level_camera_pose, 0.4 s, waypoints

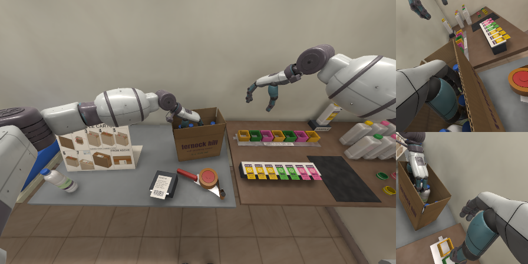R 302 369 558, 1 100 1, -63 0 77, 85, tips 21 5 153, 34 110 155, 9 111 155. L -34 551 537, 0 100 0, -96 0 -28, 38, tips 22 -29 153, 34 -87 155, 9 -87 154. Base. Head 0 46. Camera 1532, 0 72 70, 100 0 0
R575592390501600501437500577085t500500500i500500500m500500500 L492638384500600500404500472038t500500500i500500500m500500500 B500500500 E500500

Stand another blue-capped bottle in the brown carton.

R576592390501600501437500577085t499500500 L489607384500600500404500472038i500499500 E501500
